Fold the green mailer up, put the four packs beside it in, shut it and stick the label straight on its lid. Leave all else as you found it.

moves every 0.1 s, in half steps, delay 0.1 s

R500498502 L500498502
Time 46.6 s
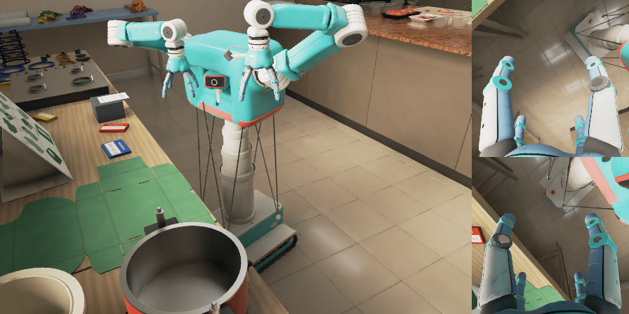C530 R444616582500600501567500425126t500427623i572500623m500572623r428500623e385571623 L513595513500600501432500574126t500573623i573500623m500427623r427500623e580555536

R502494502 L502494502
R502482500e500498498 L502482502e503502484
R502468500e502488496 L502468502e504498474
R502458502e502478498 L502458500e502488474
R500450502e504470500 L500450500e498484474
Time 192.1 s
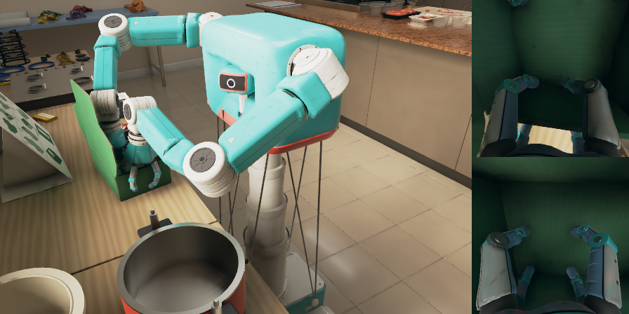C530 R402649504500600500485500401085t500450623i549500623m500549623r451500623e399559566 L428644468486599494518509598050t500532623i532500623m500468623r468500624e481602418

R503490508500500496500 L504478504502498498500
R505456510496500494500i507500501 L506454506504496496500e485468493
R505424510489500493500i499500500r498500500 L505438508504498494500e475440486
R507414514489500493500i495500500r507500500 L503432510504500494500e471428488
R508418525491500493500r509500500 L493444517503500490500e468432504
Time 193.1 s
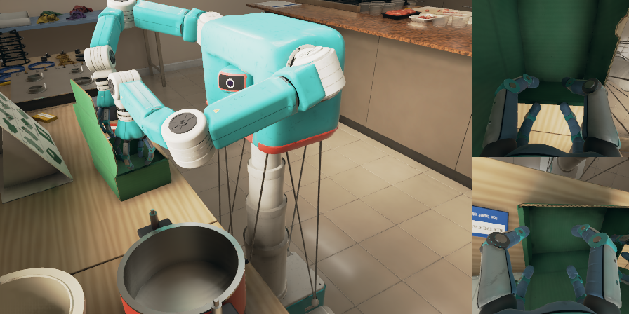C530 R404620513510599487484489402085t500451623i550500624m500549623r450500623e402545587 L425629474497600497517504599050t500532623i532500623m500468623r469500623e472584420

L500524500
L500528500
L498526500r499500502
Lm500500501r499500503
Lr499500504
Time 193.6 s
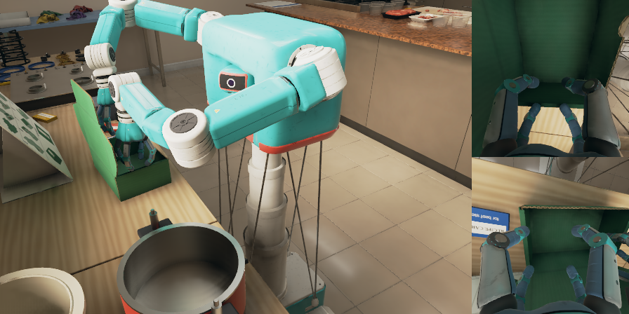C530 R405620513511599488484489402085t500451623i550500624m500549623r450500623e402544588 L425630474498600496517505598050t500532623i532500623m500468622r469500620e472585421

hold
Lr498500505
Lm500500502
Lr498500505
R496500498
Lm500500501r497500505
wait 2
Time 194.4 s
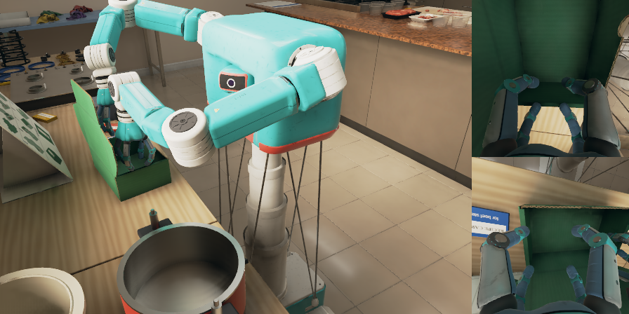C530 R404620513511599488484489402085t500451623i550500624m500549623r450500623e402544588 L425630474498600495517505598050t500532623i532500623m500468624r469500622e472585422

R493504517500484502500t500490500i509500499m500511500r490500500 L504496500r496500505
R488510533500468504500t500481500i518500499m500519500r482500500 L514464499502502504500
R485508541502456506500t500481501i522500499m500521500r479500500 L527448492502520504500m500500499e505464465
R481502542503448508500i516500500m500516500r484500500 L541446481500540502500r501500498e510452451
R475500542503442508500r492500499 L550460468500552500500r503500496e518452445
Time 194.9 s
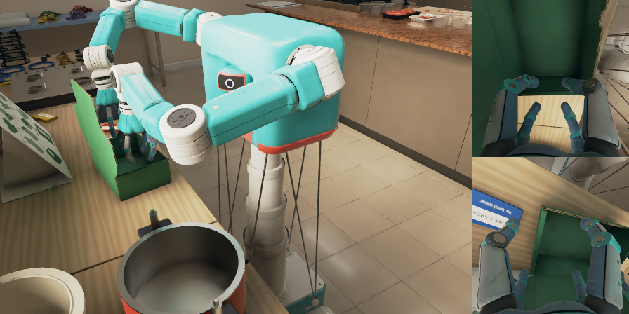C530 R401622520510599491511490401122t500432624i568500623m500567624r432500624e403545592 L429623472497600497527504596050t500532623i532500623m500468624r465500627e472581418

R471502544503442508500t500496499i502500500 L553472462500558500500e527458438
R471502546503442508500 L555476460498562500500e534470439
R473502546503442510500 L557478460498562498500e536484445
R473502544503440510500 L557478460498562498500
R475504542503440508500 L557478460498562498500
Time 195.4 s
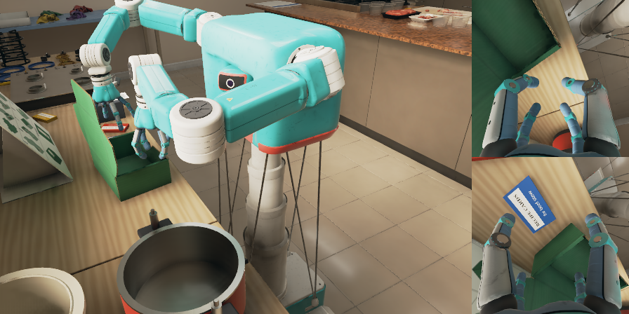C530 R394623533506600498562495421126t500427623i573500623m500573624r428500623e405546600 L443615462496600499574504567050t500532623i532500623m500468623r468500623e479571402

R477508538503442508500 L557478460498562498500
R479514536503444508500 L557478460498562498500
R480528534501456508500 L555478460498562498500
R482542529500470506500 L555478460498562498500
R489548519500484502500 L555480460498562498500
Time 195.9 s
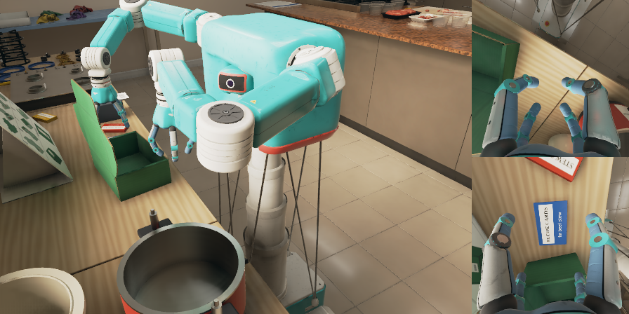C530 R387628543499600501591501459126t500427623i573500623m500573624r427500623e408548606 L459610451497600500599503513050t500532623i532500623m500468623r468500623e492568389

R497544508e493516490 L555480460498562500500
R500526504 L557478460498562500500
L555478462498560498500
R502498500 L546482468498550498500
L534486475498538498500
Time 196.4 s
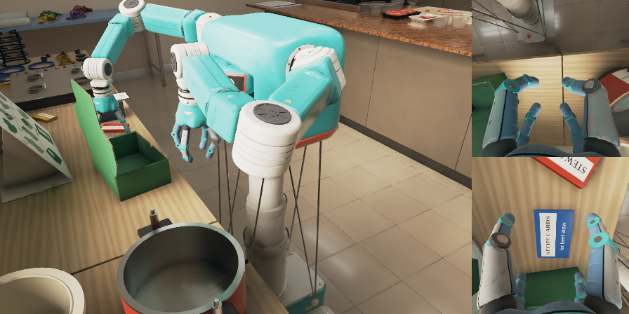C530 R386636545499600501593501463126t500427623i573500623m500573624r427500623e407551606 L474604440498600501591502458050t500532623i532500623m500468623r468500623e508564379

L519492487500522498500
hold
hold
hold
hold
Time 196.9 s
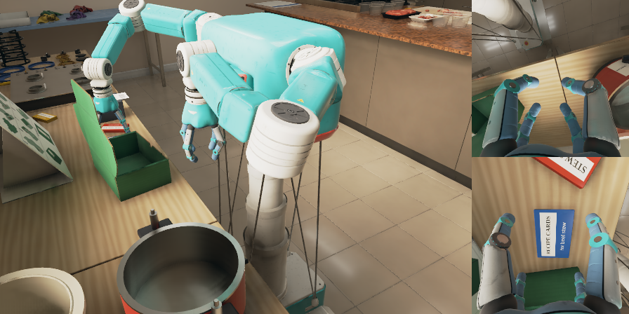C530 R386636544499600501593501463126t500427623i573500623m500573624r427500623e407551606 L477603437499600501584501446050t500532623i532500623m500468623r468500623e513563376

hold
R502496502 L502498502
R504496502 L504498502
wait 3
R506520506t500502500i499500500m500499499r501500500
R511544507
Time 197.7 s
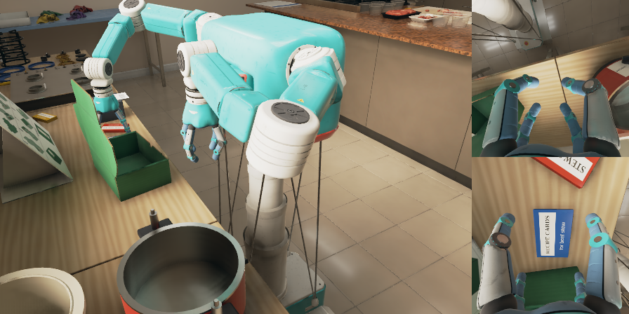C530 R386636544499600501593501463126t500427623i573500623m500573624r427500623e407551606 L477603437499600501584501446050t500532623i532500623m500468623r468500623e513563376

R509546507
R504538504
R502532502
R502528502
R502516502
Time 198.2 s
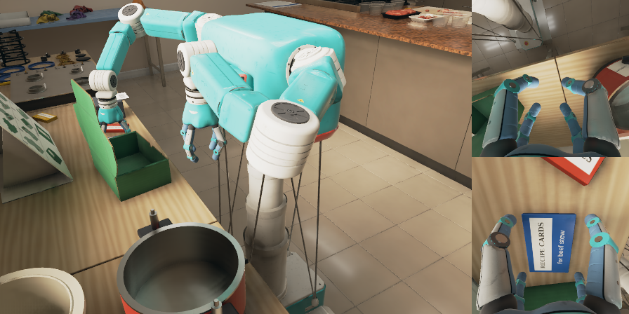C530 R388648546499600501593501463126t500429623i572500623m500572623r429500623e406558605 L477603437499600501584501446050t500532623i532500623m500468623r468500623e513563376

hold
hold
Rt500504500i495500500m500494500r505500500
Rt500512500i488500500m500487500r512500500
Rt500512500i488500500m500487500r512500500
Rt500510500i488500500m500487501r511500500
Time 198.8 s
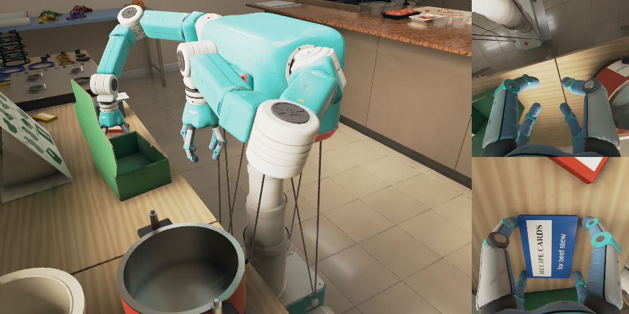C530 R388649546499600501593501463116t500436623i565500623m500565623r436500623e406558604 L477603437499600501584501446050t500532623i532500623m500468623r468500623e513563376

Rt500506500i488500500m500486501r511500500
Rt500496501i496500501m500494502r504500501
Rt500501502i490500502m500487502r509500502
Rt500507502i484500502m500482502r515500502
Rr516500501
Rt500509501i486500501r516500501
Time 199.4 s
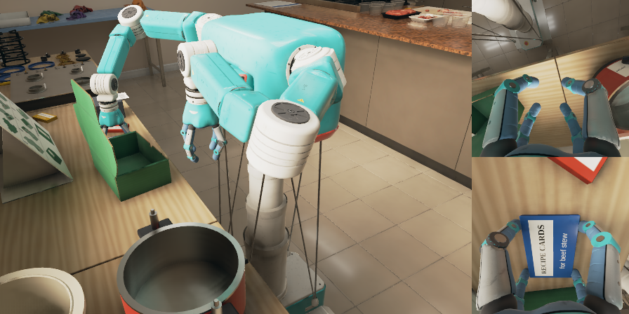C530 R388649546499600501593501463107t500439624i558500624m500560623r441500624e406558605 L477603437499600501584501446050t500532623i532500623m500468623r468500623e513563376

Rt500508501
Ri486499501r516499501
Ri486499501r516499501
Ri486499501r516499501
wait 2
R500498500i486499501m499483501r516499501
R500478500i486498501m499483501r516498501
R500452502i486498501m499483501r516498501
R502426502i486498501m499483501r516498501
R502410500i486498501m499483501r516498501
R506402494i486498501m499483501r516498501e513452507
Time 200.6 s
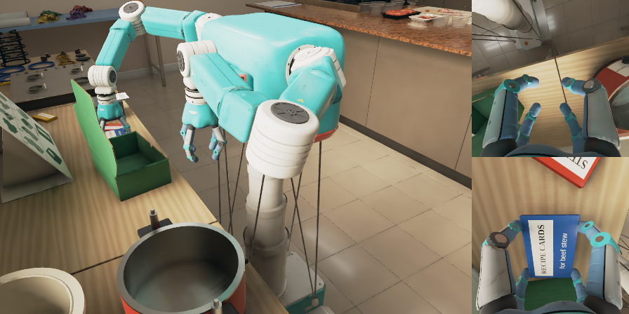C530 R388640546499600501593501463106t500440624i558500624m500559623r441500624e407554607 L477603437499600501584501446050t500532623i532500623m500468623r468500623e513563376

R511408485502504500500i487498501m499483501r516498501
R523436462500524500500i487497501m499483501r516497501
R536466441500546500500i486497501m499483501r516497501
R542486425500556500500i486497501m498483501r516497501
R546496416500556500500i487497501m498483501r516497501
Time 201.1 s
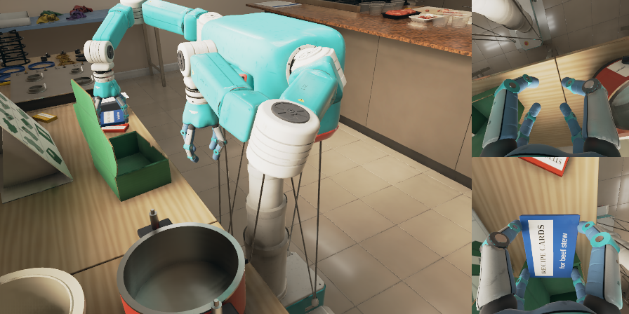C530 R392621538499600501585502447106t500440624i558500624m500559623r441500624e407545604 L477603437499600501584501446050t500532623i532500623m500468623r468500623e513563376

R550498416500556498500i487497501m498483501r516497501e476496418
R550498418500558498500i487497501m498484501r516497501e480496417
R548496416498560500500i487497501m498484501r516497501
R548496416498558500500i487497501m498484501r517497501
R548498416500558500500i487497501m498484501r517497501
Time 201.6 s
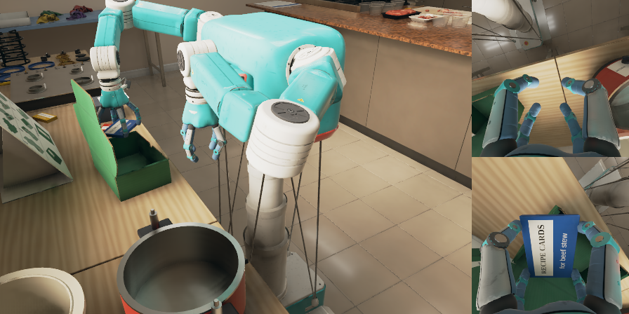C530 R405621515500600502545502411106t500440624i558500624m500559623r441500624e401545582 L477603437499600501584501446050t500532623i532500623m500468623r468500623e513563376

R548498416500558500500i487496501m498484501r517496501
R548500420498558500500i487496501m498484501r517496501e507500411
R545506426498556500500i487496501m498484501r517496501e512502417
R532530445500540500500i487496501m498484501r517496501e509518435
R520554466500522500500i487496501m498485501r517496501
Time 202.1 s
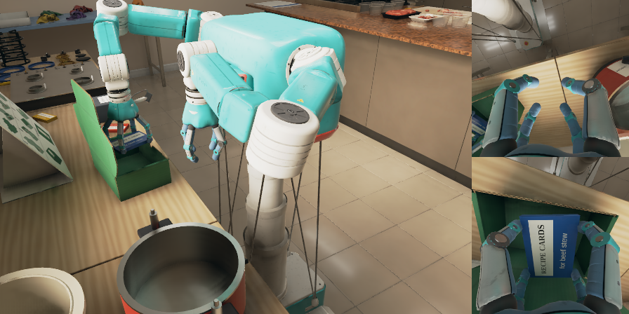C530 R417622492500600502493502400106t500440624i558500624m500559623r441500624e402546558 L477603437499600501584501446050t500532623i532500623m500468623r468500623e513563376

R509570485i487496501m498485501r517496501
R504574496498502500500i487496501m498485501r517496501
R502566502i487496501m498485501r517496501
R502556502i487496501m498485501r517496501
R500546502t499509501i487496501m498485501r517496501
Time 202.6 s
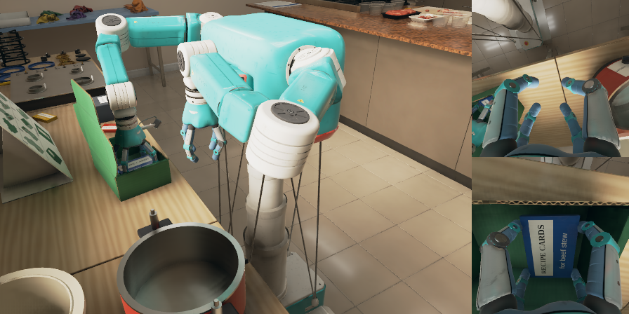C530 R420642487501600502483502401106t500440624i558500624m500559623r441500624e402559549 L477603437499600501584501446050t500532623i532500623m500468623r468500623e513563376

R502536500i487496501m498485501r518496501
R500518500i487495501m498485501r518496501
R502504502i487495501m497485501r518495501
Ri487495501m497486501r517495501
Ri487495501m497486501r517495501
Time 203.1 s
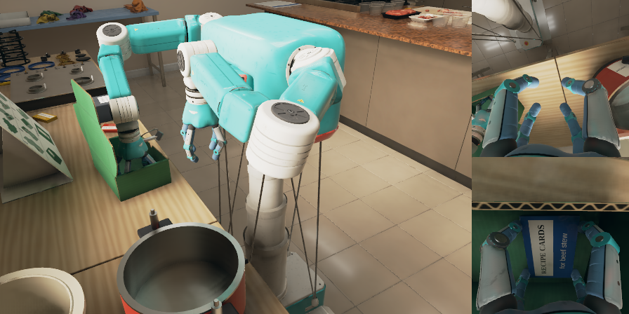C530 R420649487500600502483502401106t500440624i558500624m500559623r442500624e402563549 L477603437499600501584501446050t500532623i532500623m500468623r468500623e513563376

Rt500507501i491497501m498489501r513497501
Rt500502501i497499501m499496501r504499501
Rt500499500i501500500m500501500r499500500
Rt500498500i502500500m500502500r498500500
Rt500497500i503500500m500503500r497500500
Rt500496500i504500500m500504500r496500500
Rt500496499i505500500m500505500r495500500
Rt500498499
Rm500501500
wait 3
R500494500
R500476500e500480500
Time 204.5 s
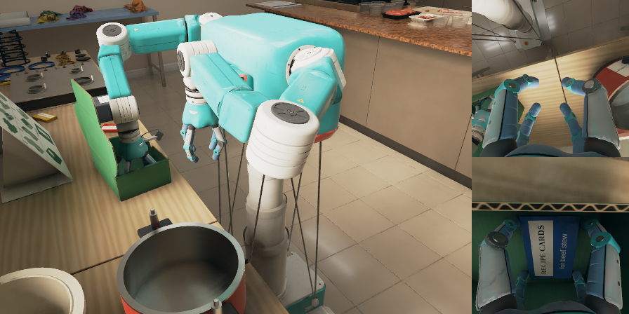C530 R420649487501600502483502401118t500434623i566500624m500566623r434500624e402563549 L477603437499600501584501446050t500532623i532500623m500468623r468500623e513563376

R502454500
R502434502
R500420504
R497414510500502500500
R490420525500504500500
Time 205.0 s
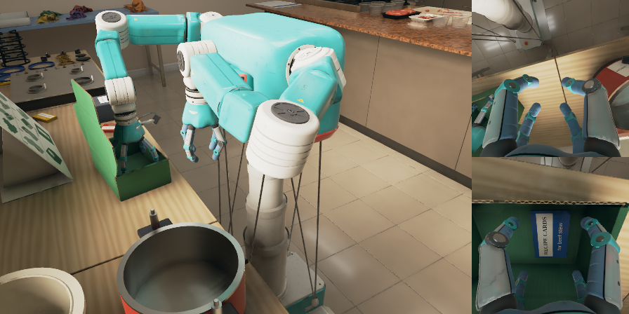C530 R419633488500600501483501402118t500434623i566500624m500566623r434500624e402554551 L477603437499600501584501446050t500532623i532500623m500468623r468500623e513563376

R474446552500510500500e494458559
R460474577500518500500e492472581
R452490588500520500500
R453496590500520500500
R452498588502520500500
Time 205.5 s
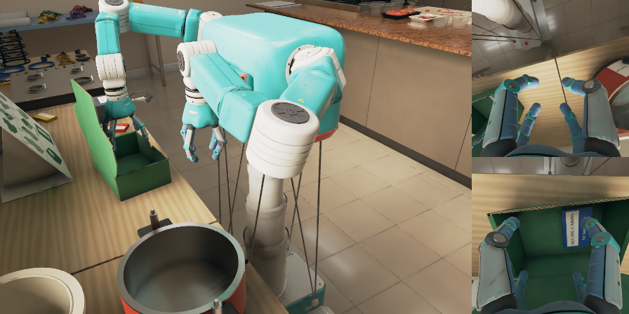C530 R410623505501600501470501405118t500434623i566500624m500566623r434500624e400545569 L477603437499600501584501446050t500532623i532500623m500468623r468500623e513563376

R452498588502520500500
R453498590500520500500
R453498590500520500500e520494585
R452498588500520500500e526490578
R452498588500520500500
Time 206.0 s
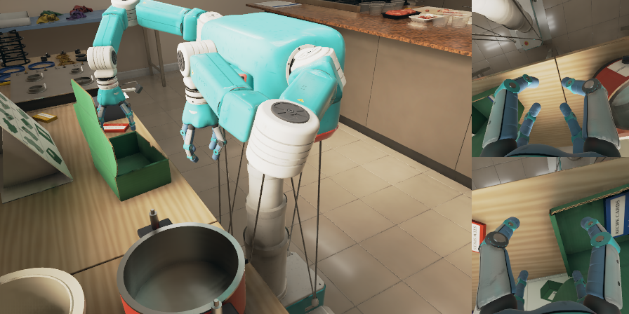C530 R397623530501600501452501412118t500434623i566500624m500566623r434500624e404544594 L477603437499600501584501446050t500532623i532500623m500468623r468500623e514563376

R453498590500520500500
R453498590500520500500
R452496588502518500500
R452496588502518500500
R452500588500520500500e529496542
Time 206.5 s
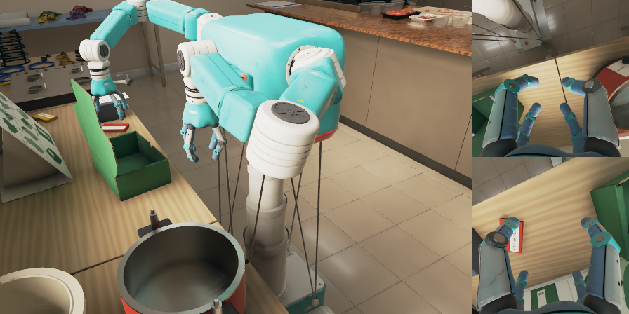C530 R384623554502600501437502423118t500434623i566500624m500566623r434500624e412544613 L477603437499600501584501446050t500532623i532500623m500468623r468500623e513563376

R454508586500520500500
R459526573500518502500
R470546556500514500500
R482550533
R493544513
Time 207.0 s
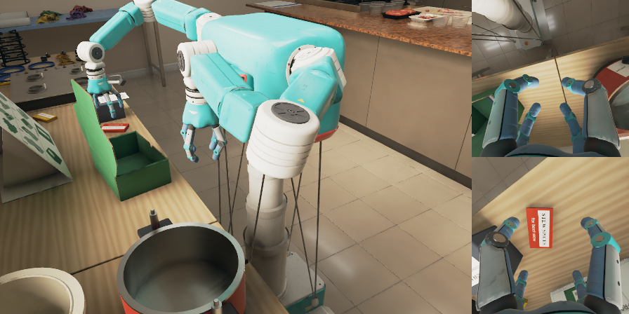C530 R373631574502600501425502434118t500434623i566500624m500566623r434500624e418546621 L477603437499600501584501446050t500532623i532500623m500468623r468500623e513563376

R500526502
hold
hold
hold
R509518513t500505500i496500500m500495500r504500500
R518538525
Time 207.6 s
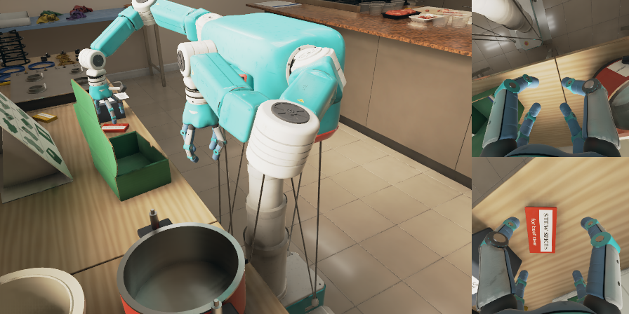C530 R373637575502600501425502433118t500434623i566500624m500566623r434500624e417549620 L477603437499600501584501446050t500532623i532500623m500468623r468500623e513563376

R518544523
R509538513t500500501i499500500r501500500
R504534506t500504501i494500501m500493501r506500501
R502530502t500498500i499500500m500498500r501500500e491508491
R502518502t500504500i493500501m500492501r507500501
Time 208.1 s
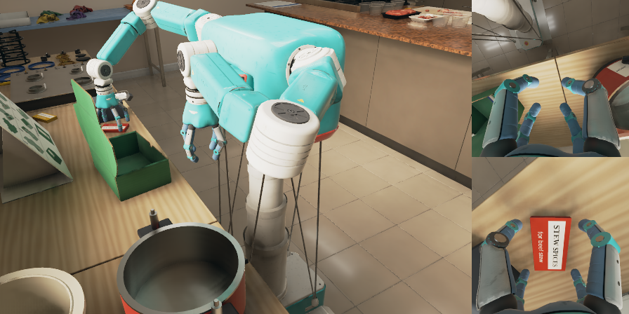C530 R376647579502600501425502434108t500438624i561500624m500560623r438500624e416552621 L477603437499600501584501446050t500532623i532500623m500468623r468500623e513563376

Rt500499499i502500499m500503500r499500499
R502502502500500500500i502500499r499500499
Rm500505499
Rt500504499i498500499m500498499r502500499
Rt500513500i489500500m500490500r512500500
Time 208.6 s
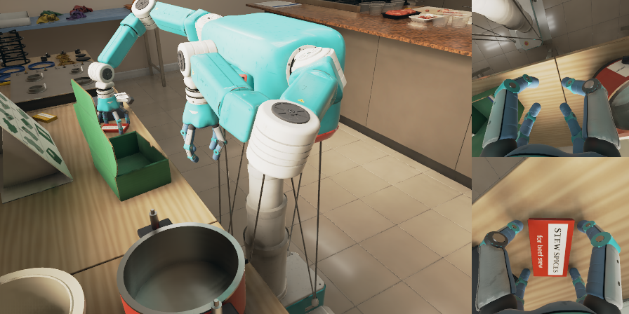C530 R376649579501600500425501434105t500439623i560500623m500558624r440500623e416552620 L477603437499600501584501446050t500532623i532500623m500468623r468500623e513563376

Ri488500500m500488500
R502500500t500510500i488500500m500487500r513500500
Ri488500500m500488500r513500500
Rt500503500i488500500m500488500r513500500
Rt500493500i497500500m500497500r503500500
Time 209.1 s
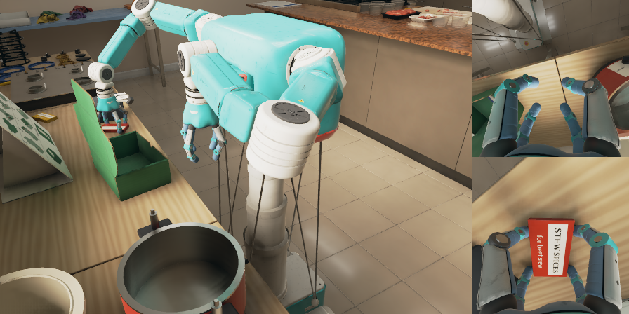C530 R376649579501600500425501434082t500452623i549500623m500548623r451500623e416552620 L477603437499600501584501446050t500532623i532500623m500468623r468500623e513563376

Rt500498500i492500500m500492500r508500500
Rt500504500i487500499m500487499r514500499
Rt500508500i484500498m500483498r517500498
hold
Rr518500498
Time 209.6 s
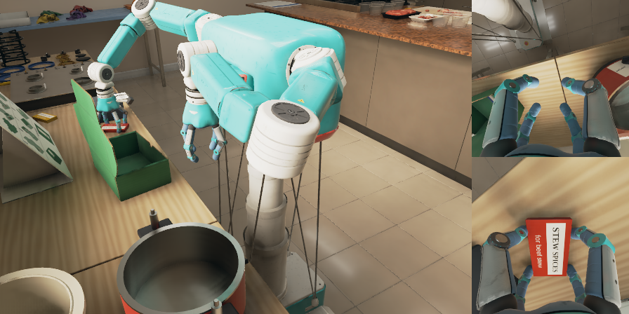C530 R376649579501600500425501434082t500450623i544500623m500545623r452500623e416552620 L477603437499600501584501446050t500532623i532500623m500468623r468500623e513563376

Ri488500499r517500499
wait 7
R504498502
R504478502
R502452502m499486499
R500426502m499486499
R502410500m499486498
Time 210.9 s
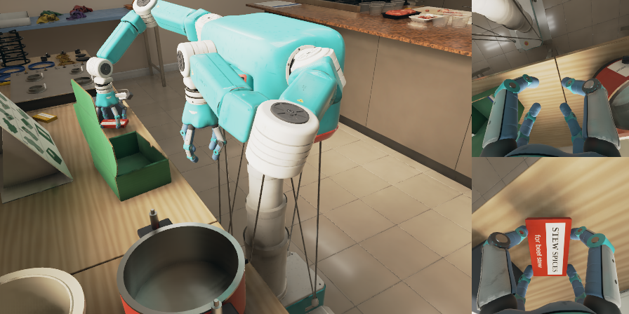C530 R376643579501600501425502434081t500450623i544500623m500545623r452500623e417550621 L477603437499600501584501446050t500532623i532500623m500468623r468500623e513563376

R506404496m498486498
R511408485500498500500m498486498
R525436454500492500500m498486498
R538466423500482500500m498486498e480486473
R545486406502478500500m498486498
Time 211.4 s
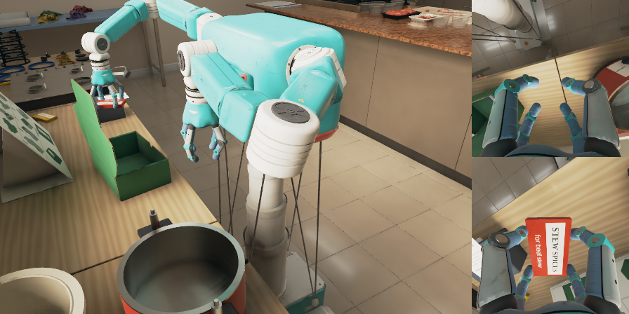C530 R380622572501600500428501430081t500450623i544500623m500545623r452500623e422543625 L477603437499600501584501446050t500532623i532500623m500468623r468500623e513563376

R547494404502480500500m498486498
R551498404500480498500m498486498
R549496404498480500500m498486498
R549498404498480500500m498486498e461500429
R549498404500480500500m497486498e462498423
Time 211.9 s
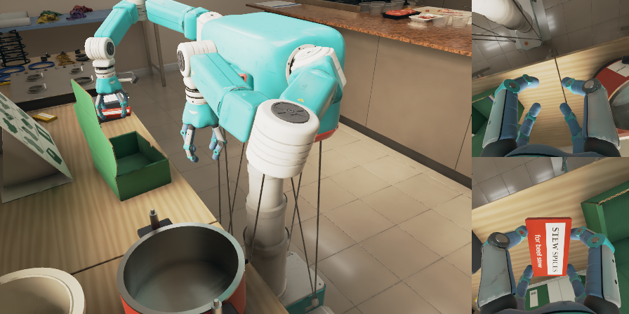C530 R392621545501600501444502417081t500450623i544500623m500545623r452500623e412543611 L477603437499600501584501446050t500532623i532500623m500468623r468500623e513563376

R549496404500480500500m497486498e464504416
R549496404498480500500m497486498e469504412
R549498406498480500500m497486498e475502408
R549498406500480500500m497486498
R549496404500480500500m497486498
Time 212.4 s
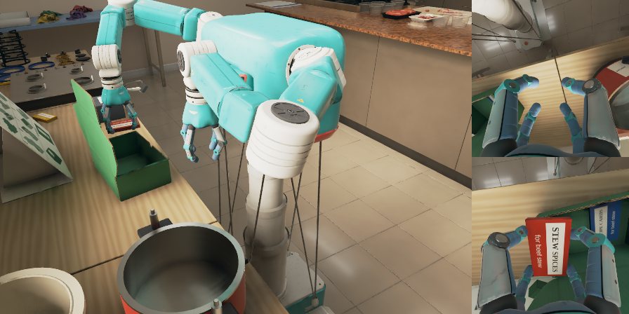C530 R405621518501600501461502408081t500450623i544500623m500545623r452500623e403543588 L477603437499600501584501446050t500532623i532500623m500468623r468500623e513563376

R549498404500480500500m497486498
R549498406500480500500i489499499m497486498
R549500408498480500500i489499499m497486498e509506401
R542518421498484500500i489499499m497486498
R532540439500488500500i489499499m497486498
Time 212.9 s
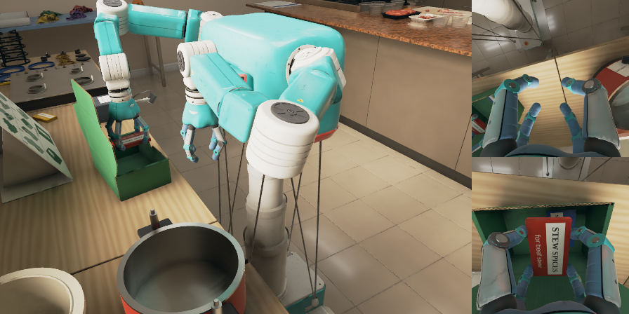C530 R418622492501600502479502402081t500450623i544500623m500545623r452500623e401545560 L477603437499600501584501446050t500532623i532500623m500468623r468500623e513563376

R516562467i489499499m497486498r516499498
R505570490498498500500i489499499m497486498r516499498
R502566500i490499499m497486498r516499498
R500556502i490499499m496486498r516499498
R502546502500500500500i492500499
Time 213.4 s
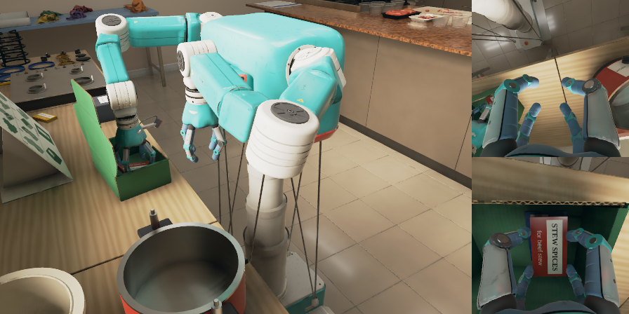C530 R421639486501600501483502402077t500455623i537500622m500545623r453500623e402556549 L477603437499600501584501446050t500532623i532500623m500468623r468500623e513563376

R500536502
R500522502i497500500e502512494
Rt500507499i489500498m500479496r523500496e502500496
Rt500510499
hold
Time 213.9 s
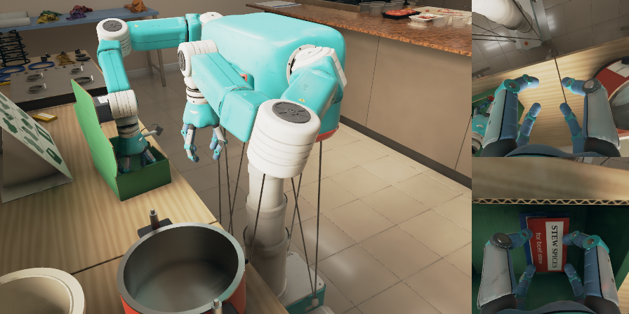C530 R421644485501600502483502402073t500456623i530500621m500543623r455500623e403560547 L477603437499600501584501446050t500532623i532500623m500468623r468500623e514563376

Rt500508499i496500499r522500496
Rt500503500i505500502m500485498r517500498
Rt500497501i516500503m500496500r506500500
Rt500493501i523500503m500504500r498500500
Rt500492501i522500502m500505500r497500500
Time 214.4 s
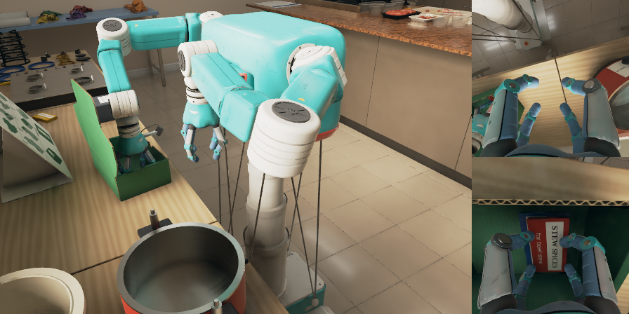C530 R421644485500600502483502401070t500460622i529500621m500543623r455500623e403559547 L477603437499600501584501446050t500532623i532500623m500468623r468500623e514563376

Rt500490501i523500502m500506500
Rt500490501i523500501r497500500
Rt500491501i523500501m500502500r497500500
Rt500492501i522500501
Rt500492501i501500500
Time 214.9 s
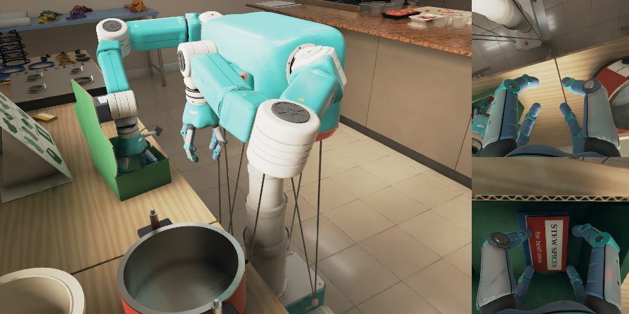C530 R420644485501600502483503402081t500454622i554500622m500548623r451500623e403559547 L477603437499600501584501446050t500532623i532500623m500468623r468500623e514563376

Rt500491502i492500501
hold
R505510508i493500501r501500501
R504486504t500498500i499500500m500498500
R500450502t500509499i493500500m500491500r509500500
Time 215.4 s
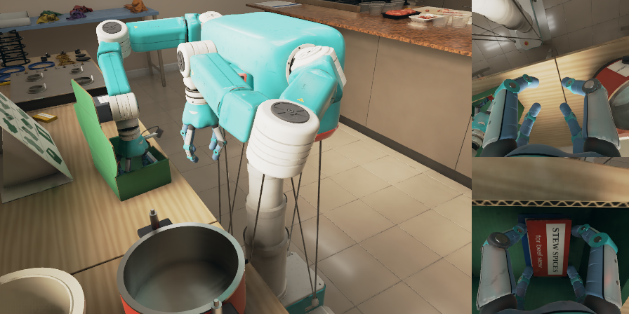C530 R421644486501600502483503401090t500446624i549500623m500549623r450500623e403559547 L477603437499600501584501446050t500532623i532500623m500468623r468500623e514563376

R502428502t500513499i489500499m500486499r514500499
R502416504t500513499i488500499m500485499r515500498
R505410520500498500500t500499500i503500500m500501500r500500499
R513412541500496500500m500502500r499500500
R521426565500492500500m500503500e499444560
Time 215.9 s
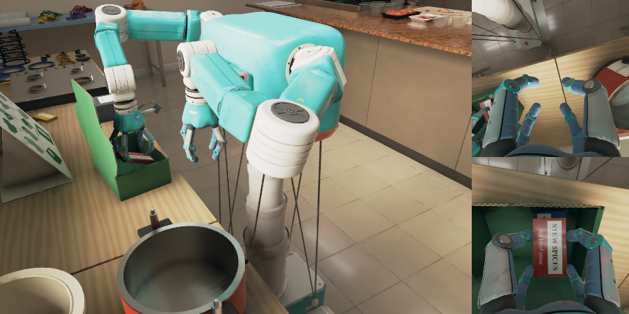C530 R422625488501600501484502401077t500457623i542500623m500547623r452500623e402550552 L477603437499600501584501446050t500532623i532500623m500468623r468500623e514563376

R524442582500490500500
R527448590500490500500r502500500
R527448590500492500500m500499500
R525450588502492500500
R524454582502492500500
